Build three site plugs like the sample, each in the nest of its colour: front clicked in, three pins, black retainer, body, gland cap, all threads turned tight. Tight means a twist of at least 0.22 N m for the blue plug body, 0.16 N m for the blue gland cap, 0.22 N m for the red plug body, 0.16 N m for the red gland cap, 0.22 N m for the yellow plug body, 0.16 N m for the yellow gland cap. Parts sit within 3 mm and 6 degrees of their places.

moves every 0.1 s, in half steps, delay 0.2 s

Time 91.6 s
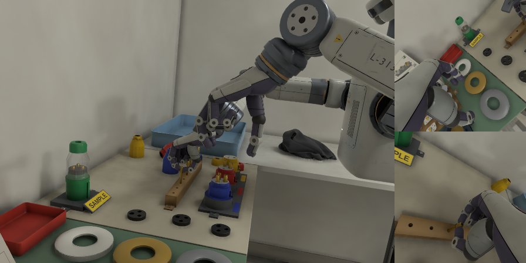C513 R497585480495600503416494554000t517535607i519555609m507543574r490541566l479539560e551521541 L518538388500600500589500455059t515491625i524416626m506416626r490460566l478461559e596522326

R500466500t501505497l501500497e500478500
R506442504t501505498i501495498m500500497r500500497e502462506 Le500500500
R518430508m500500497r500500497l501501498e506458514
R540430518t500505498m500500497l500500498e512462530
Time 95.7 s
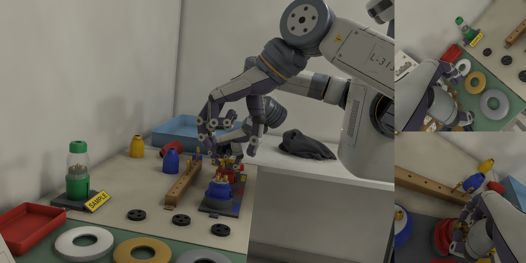C513 R528582490495600504416494554011t517528606i518564607m507544568r490541559l478541554e555511553 L518538388500600500589500455059t515491625i524416626m506416626r490460566l478461559e596522326

R494462512500496500500r500500502l500500502
R486462532500490500500r500500502
R477472558500482500500m500500501
R467482578500474500500l501500501
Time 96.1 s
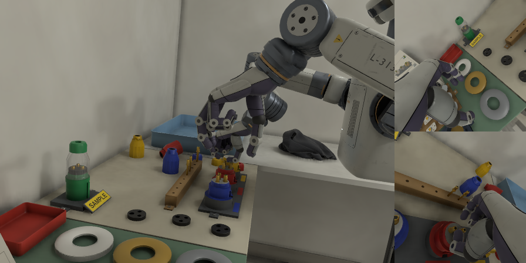C513 R527577491495600504415494552010t517529606i518565608m507543573r490541564l478540558e557507555 L518538388500600500589500455059t515491625i524416626m506416626r490460566l478461559e596522326

R461492592500470500500r500500501e571492599
R461498596500468502500e579500597
R459502596500468502500l500499501e583510593
R461506596500468500500e581514579
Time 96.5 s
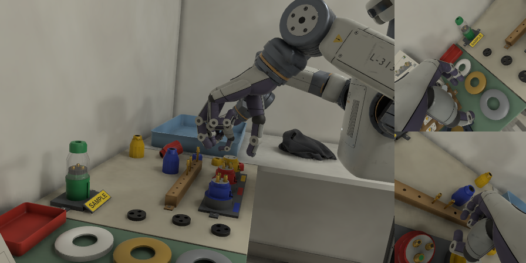C513 R520574507495600503407494536010t517529606i518565608m507543574r490541566l479540559e567504571 L518538388500600500589500455059t515491625i524416626m506416626r490460566l478461559e596522326

R461510592500470500500e575512565
R463514588500472502500e568516553
R471516568500476502500e550514536
R482518546500484500500
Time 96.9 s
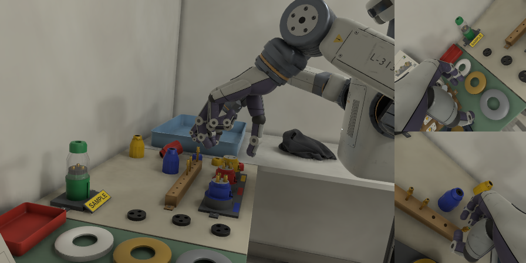C513 R513575524494600501402494517010t517529606i518565608m507543574r490540566l478539560e584506588 L518538388500600500589500455059t515491625i524416626m506416626r490460566l478461559e596522326

R490516524500492500500
R496510510
hold
R500500500500500500500
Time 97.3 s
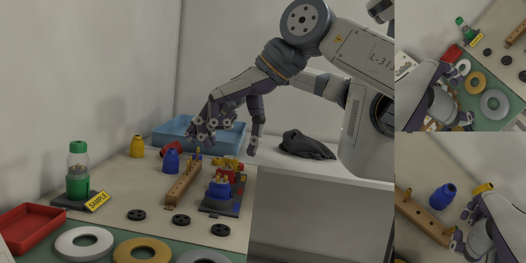C513 R509578535494600500400494505010t517529606i518565608m507543574r490540566l478539560e590508593 L518538388500600500589500455059t515491625i524416626m506416626r490460566l478461559e596522326

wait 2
R500512500
R500522500t500505500i501495500
R500528500
R498524502
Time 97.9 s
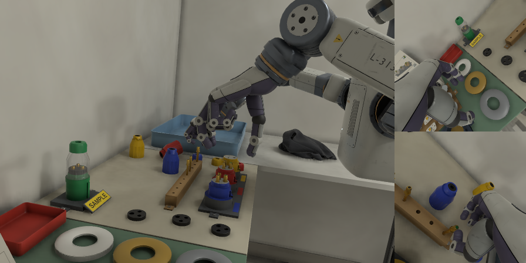C513 R509580535494600500400494505010t517529606i518565608m507543574r490540566l478539560e591509593 L518538388500600500589500455059t515491625i524416626m506416626r490460566l478461559e596522326

R500516500i500495500
Rt500501500i500495500
Rt500502500i500495500
R500500500t500499500i500499500
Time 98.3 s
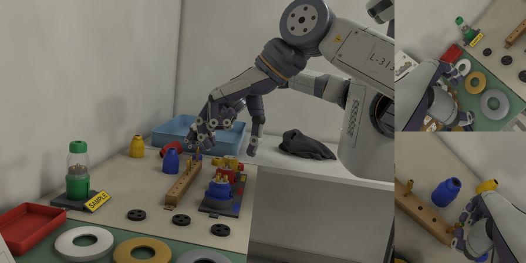C513 R509584535494600501400494505002t517534606i518559608m507543574r490540566l478539560e590512593 L518538388500600500589500455059t515491625i524416626m506416626r490460566l478461559e596522326

Rt500501499i500499499m500500499r500500499l500500499
R500488500t501504497i501496497m500500497r500500497l501500497
R500468500
R502448498t501505498i501495498m500500497r500500497l501501497
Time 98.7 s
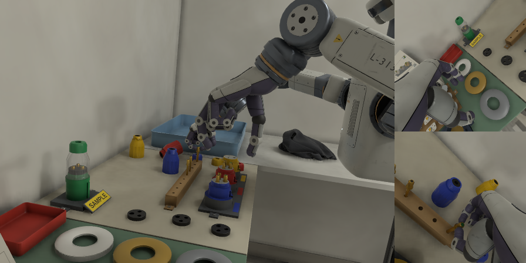C513 R509584535494600501400494505001t517533606i518557608m507543573r490540566l478539559e590512593 L518538388500600500589500455059t515491625i524416626m506416626r490460566l478461559e596522326

R510436492i501495498m500500497r500500497l501501497e514464502
R528432480m500500497
R552434466t500505498i501495498m500500497r500500497l500500498
R566440457m500500497r500500497l500500498
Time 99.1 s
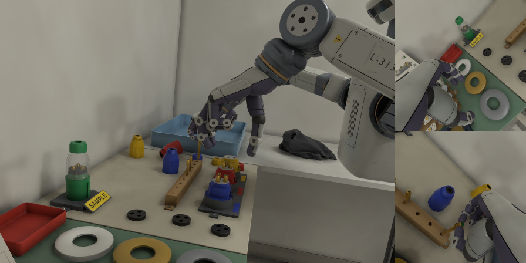C513 R510573534494600500400494505000t518535606i519556608m507543569r490540562l479540555e592508593 L518538388500600500589500455059t515491625i524416626m506416626r490460566l478461559e596522326

R570446453
R558462459m500500497r500501497l500501498e508474498
R542482470e502480496
R524496482
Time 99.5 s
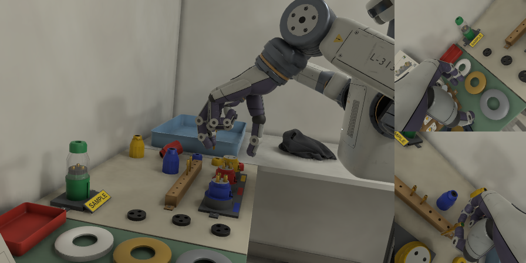C513 R523561526493600500400493505000t518535606i519556608m507543566r490540559l479540553e595502594 L518538388500600500589500455059t515491625i524416626m506416626r490460566l478461559e596522326

Rm500501498r499501499l500501499
hold
hold
R520500496m500501499r500502499
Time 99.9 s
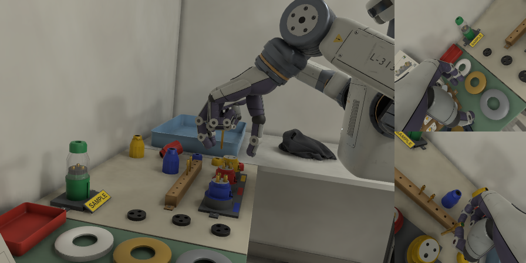C513 R527560522494600501400494505000t518535606i519556608m507544563r490542557l478541551e595499593 L518538388500600500589500455059t515491625i524416626m506416626r490460566l478461559e596522326

R540502492
R552504490
R552508492
R536518494
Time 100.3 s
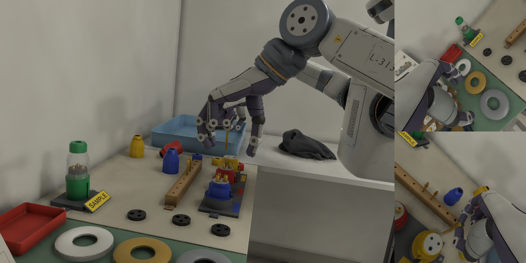C513 R532561521494600501400494505001t518535606i519556608m507545562r490543556l478542551e597500594 L518538388500600500589500455059t515491625i524416626m506416626r490460566l478461559e596522326

R518526496
R506526498e496508502
R502522500e496504500
R500516500e496504500
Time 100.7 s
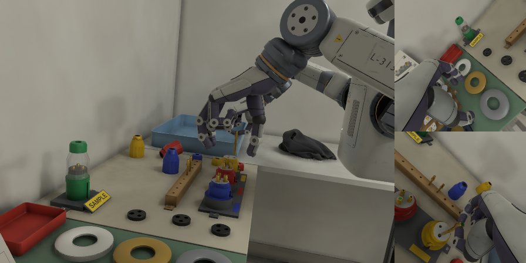C513 R539564520494600501400494505001t518535606i519556608m507545562r490543556l478541551e598502595 L518538388500600500589500455059t515491625i524416626m506416626r490460566l478461559e596522326

R500514498e496504502
hold
R500504500
hold
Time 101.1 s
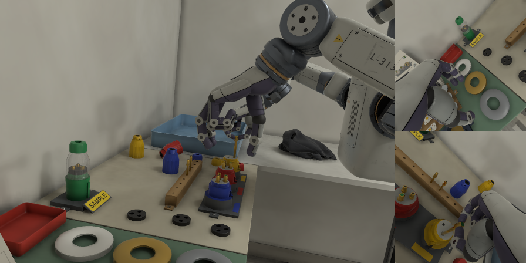C513 R539568520494600500400494505001t518535606i519556608m507545562r490543556l478541551e597503595 L518538388500600500589500455059t515491625i524416626m506416626r490460566l478461559e596522326

hold
hold
R500518500
R500536500
R502550500
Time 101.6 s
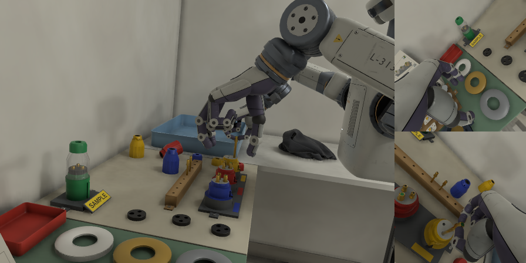C513 R539568520494600501400494505001t518535606i519556608m507545562r490543556l478541551e597503595 L518538388500600500589500455059t515491625i524416626m506416626r490460566l478461559e596522326

R500548500
R502540500
R502530500t501504499i500496498
R500522500t500501499i500499499e494508498
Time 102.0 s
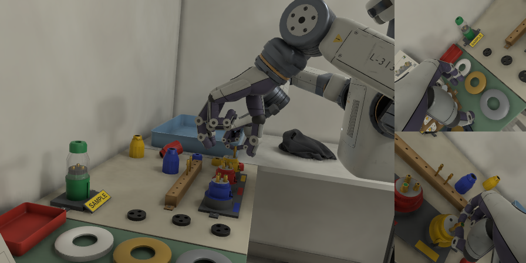C513 R539578520494600501400494505001t518535606i519556608m507545562r490543556l478541551e595508595 L518538388500600500589500455059t515491625i524416626m506416626r490460566l478461559e596522326

R500520500t500499500i500501500e494504498
Rt500497500i500503500
R500504498t500494500i500505500
Rt500492502i499509500m500499505r500498503l500500503
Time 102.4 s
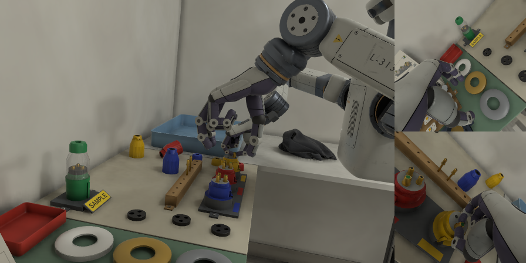C513 R539582520494600501400494505002t518534606i519557608m507545562r490543556l478541551e593510595 L518538388500600500589500455059t515491625i524416626m506416626r490460566l478461559e596522326

Rt500497500i499507500m500498507r500499503l500499503
Ri499504500m500499508r500498506l501498506
R500490500t500503499i500499500m499500506r500499503l500499504
R498472500m499500505l500500503
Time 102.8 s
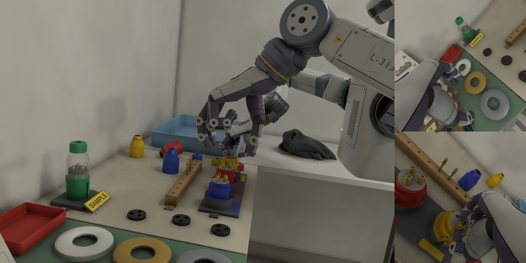C513 R539582520494600501400494505012t518527607i518565608m507543568r490542559l478541554e593511594 L518538388500600500589500455059t515491625i524416626m506416626r490460566l478461559e596522326

R486460496498498500500r500498503l500500502
R466460488498494500500m500500502
R440472479500492500500r500499503
R420488471500490500500r500500502l501500501e450480466
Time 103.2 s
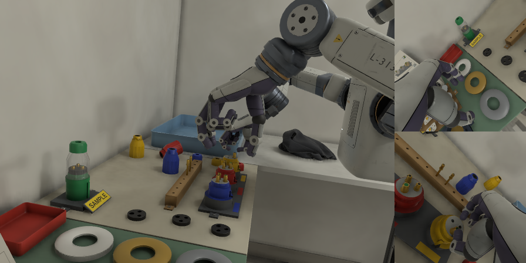C513 R537577520494600500400494504009t518530606i518564608m506543573r490540563l478540558e594508595 L518538388500600500589500455059t515491625i524416626m506416626r490460566l478461559e596522326

R404498467500488500500
R400506465500486500500r500501501
R406510465500486500500r500501501l500499501
R412516469500488500500e446504456
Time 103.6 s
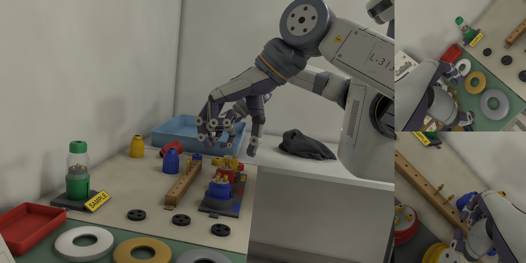C513 R521574514494600500400494496009t518530606i518564608m506543574r490539565l479540559e585505589 L518538388500600500589500455059t515491625i524416626m506416626r490460566l478461559e596522326

R428520475500490502500
R452524484500492502500
R476520492
hold
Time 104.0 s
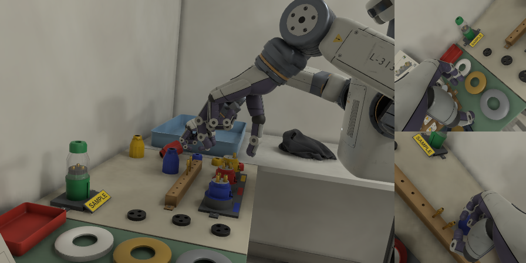C513 R504578508494600499401494488009t518530606i518564608m506543574r490540566l478539560e574505580 L518538388500600500589500455059t515491625i524416626m506416626r490460566l478461559e596522326

hold
hold
R500512500
R500524502t500505500i500495500
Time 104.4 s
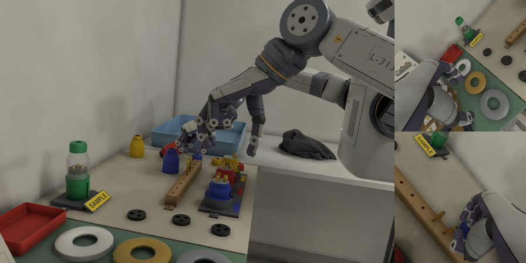C513 R502579507494600499401494487009t518530606i518564608m506543574r490540566l478539560e572507578 L518538388500600500589500455059t515491625i524416626m506416626r490460566l478461559e596522326

R500530502
R500524502i500495500
R500516500i501494500
Rt500501500
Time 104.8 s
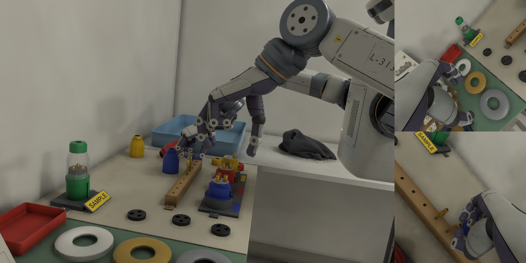C513 R502584507494600499401494487003t518534606i518560608m506543574r490540566l478539560e572510578 L518538388500600500589500455059t515491625i524416626m506416626r490460566l478461559e596522326

Rt500501500i501494499
Rt500499500i500499499
Rt500501498i500497497m500500499r500500498l500501498
R500490500t501504497i501496497m500500497r500500497l501500497
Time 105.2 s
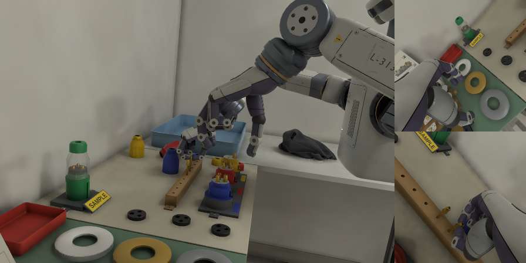C513 R502585507494600499401494487000t518535606i519555609m506543574r490540566l478539560e572511578 L518538388500600500589500455059t515491625i524416626m506416626r490460566l478461559e596522326

R500470500l501501497
R502450502t501505498i501495498m500500497r500500497l501501497e512466506
R508438506m500500497r500500497e518458508
R524436516m500500497l500500498e532460520
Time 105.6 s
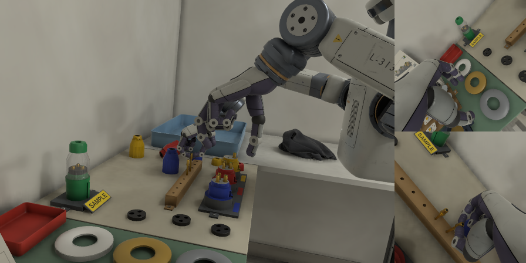C513 R502581507494600499401494487000t518535605i519555607m506544571r490540563l479540557e572510578 L518538388500600500589500455059t515491625i524416626m506416626r490460566l478461559e596522326

R546438532m500500497r500500497l500500498e552468538
R566444547t500505498m500500497l500500498e570474551
R576452553e582482557
R578462551m500500497r500501497l500501498e584488551
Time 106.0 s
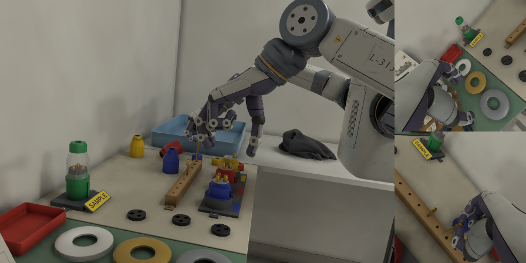C513 R509569512494600499401494487000t518535605i519555608m506544568r490540560l479540554e578502582 L518538388500600500589500455059t515491625i524416626m506416626r490460566l478461559e596522326

R574470551
R560484541
R540498528t501505498m500501498r499501499l500501499
R522506516
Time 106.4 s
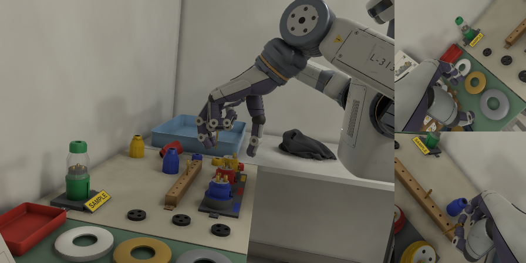C513 R524561522493600499401493487000t517535605i519555608m506544564r490541557l478541552e596500593 L518538388500600500589500455059t515491625i524416626m506416626r490460566l478461559e596522326

hold
R502502502r500502499
hold
hold
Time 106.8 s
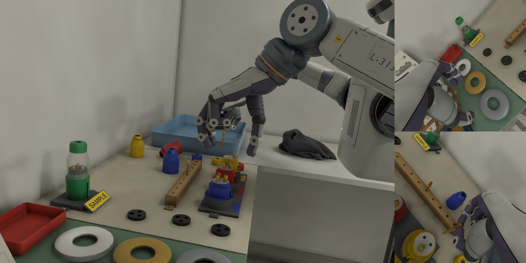C513 R528562525494600499401494487000t518535606i519555608m506545563r490542556l478542551e602502597 L518538388500600500589500455059t515491625i524416626m506416626r490460566l478461559e596522326

R520500494
R538504490
R538514490
R524524494
R510526498
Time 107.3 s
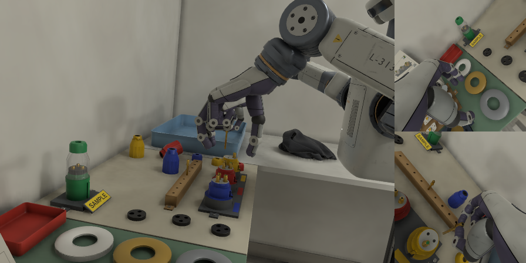C513 R532562524494600499401494487000t518535606i519555608m506545563r490543556l478542551e604502598 L518538388500600500589500455059t515491625i524416626m506416626r490460566l478461559e596522326

R502524500
R498518500
R500516500
hold
